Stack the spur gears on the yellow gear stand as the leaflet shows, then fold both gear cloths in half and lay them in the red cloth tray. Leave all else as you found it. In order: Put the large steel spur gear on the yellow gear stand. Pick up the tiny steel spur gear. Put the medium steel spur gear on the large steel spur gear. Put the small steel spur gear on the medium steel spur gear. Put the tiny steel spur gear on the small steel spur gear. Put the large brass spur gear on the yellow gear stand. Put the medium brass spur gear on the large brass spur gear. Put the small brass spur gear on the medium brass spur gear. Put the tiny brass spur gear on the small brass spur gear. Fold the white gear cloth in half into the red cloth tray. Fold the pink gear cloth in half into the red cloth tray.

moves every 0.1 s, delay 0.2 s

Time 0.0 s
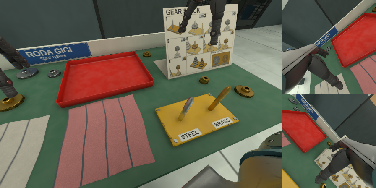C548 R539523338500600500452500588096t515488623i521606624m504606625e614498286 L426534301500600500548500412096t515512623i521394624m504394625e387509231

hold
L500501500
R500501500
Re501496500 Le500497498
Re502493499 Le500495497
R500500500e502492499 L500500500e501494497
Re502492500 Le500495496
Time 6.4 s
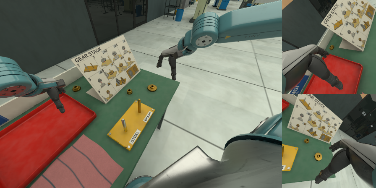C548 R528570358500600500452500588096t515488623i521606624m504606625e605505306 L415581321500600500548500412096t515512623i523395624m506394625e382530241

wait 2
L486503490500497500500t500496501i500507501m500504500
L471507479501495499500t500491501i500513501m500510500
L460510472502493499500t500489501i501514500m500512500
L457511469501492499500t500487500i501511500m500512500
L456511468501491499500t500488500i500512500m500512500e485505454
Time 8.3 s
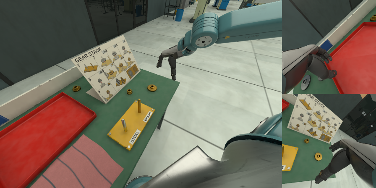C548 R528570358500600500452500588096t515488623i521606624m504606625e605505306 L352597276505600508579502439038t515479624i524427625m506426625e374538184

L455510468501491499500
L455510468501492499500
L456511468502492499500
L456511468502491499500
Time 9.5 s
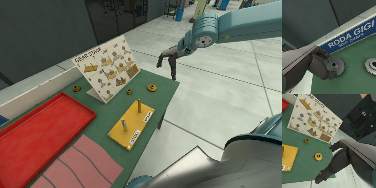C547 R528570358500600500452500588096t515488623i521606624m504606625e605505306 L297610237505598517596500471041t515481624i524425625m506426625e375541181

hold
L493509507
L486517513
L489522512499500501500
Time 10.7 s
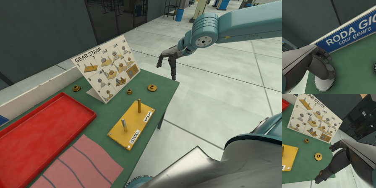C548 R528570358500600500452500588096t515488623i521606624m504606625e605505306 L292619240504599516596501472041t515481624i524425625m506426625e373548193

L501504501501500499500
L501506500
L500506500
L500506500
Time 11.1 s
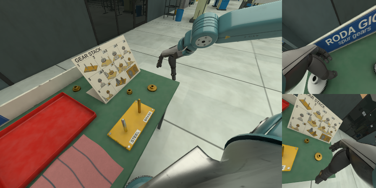C548 R528570358500600500452500588096t515488623i521606624m504606625e605505306 L292620240505598517596500472041t515481624i524425625m506426625e373548193

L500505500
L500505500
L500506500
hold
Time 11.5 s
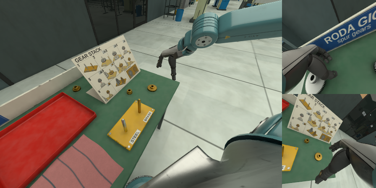C548 R528570358500600500452500588096t515488623i521606624m504606625e605505306 L292623240505598517596500472041t515481624i524425625m506426625e373550194

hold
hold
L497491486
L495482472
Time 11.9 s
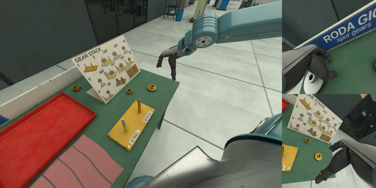C548 R528570358500600500452500588096t515488623i521606624m504606625e605505306 L292624240505598517596500472041t515481624i524425625m506426625e373551195

L493475462
L493473459
L494477464
L496483473
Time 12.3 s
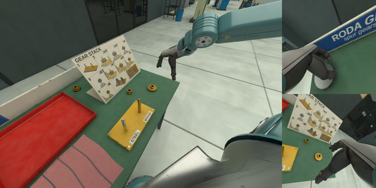C547 R528570358500600500452500588096t515488623i521606624m504606625e605505306 L290618230505598517596500472041t515481624i524425625m506426625e373547188

L497491486
L499497496499500500500
L500500500
hold
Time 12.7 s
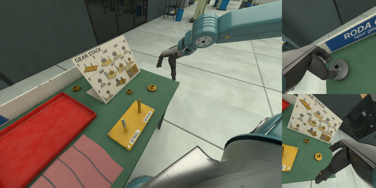C547 R528570358500600500452500588096t515488623i521606624m504606625e604505306 L288610218505598517596500472041t515481624i524425625m506426625e375544181

hold
hold
L496511506
L493521510
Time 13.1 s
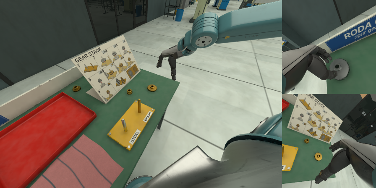C547 R528570358500600500452500588096t515488623i521606624m504606625e605505306 L288610218505599516596500472041t515481624i524425625m506426625e375544181

L495525509
L498521503
L500513500
hold
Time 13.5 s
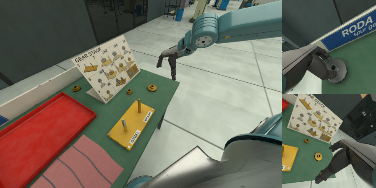C548 R528570358500600500452500588096t515488623i521606624m504606625e605505305 L286618221505599516596500472041t515481624i524425625m506426625e374549189

hold
hold
L499500500501500500500
L499502500
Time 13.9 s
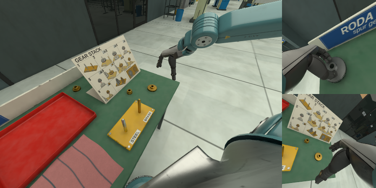C548 R528570358500600500452500588096t515488623i521606624m504606625e605505306 L286620221505599516596500472041t515481624i524425625m506426625e374552192

L500504501
L500504500
L500504500
L500505500
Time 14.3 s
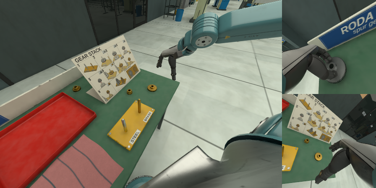C548 R528570358500600500452500588096t515488623i521606624m504606625e605505306 L286621221505598517596500472041t515481624i524425625m506426625e374553193

L500500500m501499500
hold
hold
hold
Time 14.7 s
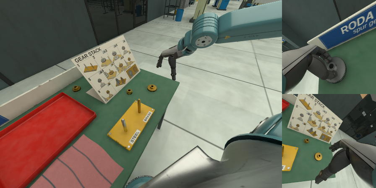C548 R528570358500600500452500588096t515488623i521606624m504606625e604505306 L286622221505598517596500472041t515481624i524425625m507426625e374554194

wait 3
L500500499t500497500i500503500m499502500
Lt500492500i500508500m499508500
Lt500488500i500512500m500511500
Lt500492500i500512500m500511500
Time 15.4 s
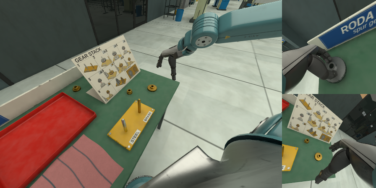C548 R528570358500600500452500588096t515488623i521606624m504606625e605505306 L286622221505598517596500472038t515480624i524427625m506427625e374553194

Lt500494498i500501499m500500499
Lt502480494i499506497m499504497
Lt503467487i498512494m499510494
Lt504465486i498515495m499513495
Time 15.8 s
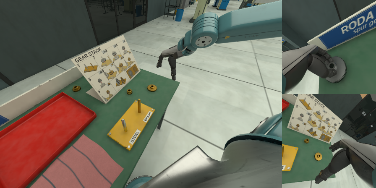C548 R528570358500600500452500588096t515488623i521606624m504606625e604505306 L286622221505598517596500472027t515476625i524434625m506434625e374553194

Lt504465486i497518494m500515494
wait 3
L500481501
L504465503
L517464506500503501500
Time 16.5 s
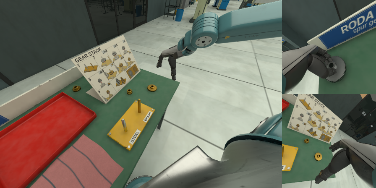C548 R528570358500600500452500588096t515488623i521606624m504606625e604505306 L286622221505598517596500472024t516473624i524434625m506435624e374553194

L532472512500507500500
L541480518501510500500
L547485521501511500500
L551487523500512499500
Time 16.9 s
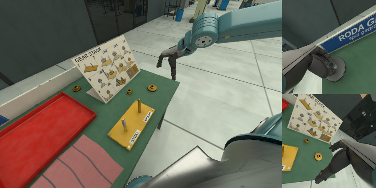C547 R528570358500600500452500588096t515488623i521606624m504606625e605505306 L293610224505599516594500467023t515473624i524434625m506434624e376542178

L551487523500513499500
L551488523501513500500
L551488523501512499500
L551489524500512499500
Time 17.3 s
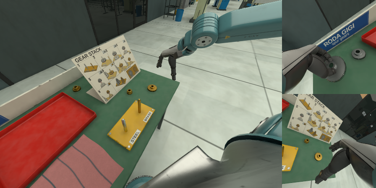C548 R528570358500600500452500588096t515488623i521606624m504606625e605505306 L314605233508599515587500451023t515473624i524434625m506434624e381535166

L551489524500512499500e505498492
L551490524500512499500
L551490524501513500500
L552491523500513500500
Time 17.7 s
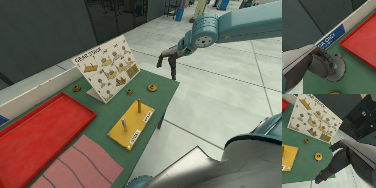C548 R528570358500600500452500588096t515488623i521606624m504606625e605505306 L336601243511599513578500437023t515473624i524434625m506434624e384533161

L552491523500512499500
L551492524500512499500
L551492523500512499500
L551492523500512500500
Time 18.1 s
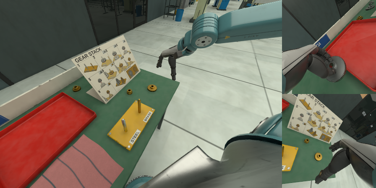C548 R528570358500600500452500588096t515488623i521606624m504606625e605505306 L358598253513599511565500424023t515473624i524434625m506434624e384532160

L551492523500512500500
L551492523500512499500
L551492523500512499500
L551492523500512500500
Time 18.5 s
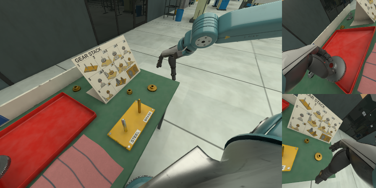C548 R528570358500600500452500588096t515488623i521606624m504606625e605505306 L380595263514599508550500414023t515473624i524434625m506434625e381535166

L552492523501512500500
L552492523501513499500e489512543
L551492523500513499500e490511548
L551491522500512500500e493511553
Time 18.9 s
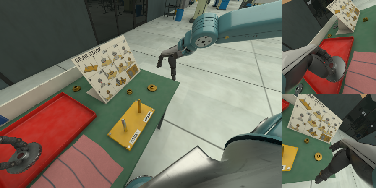C548 R528570358500600500452500588096t515488623i521606624m504606625e605505306 L402592273516599506534500406023t515473624i524434625m506434625e375541180

L551492522500512500500e498512557
L551492523500512500500e502510560
L551492523500512499500e508506561
L551492523501512499500
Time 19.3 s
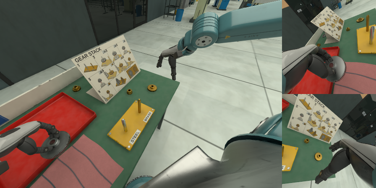C548 R528570358500600500452500588096t515488623i521606624m504606625e605505306 L425589283517599502516500401023t515473624i524434625m506434625e372546202

L551492523501512500500
L551492523500511500500
L551491523500512500500
L551491522501512500500e530496549
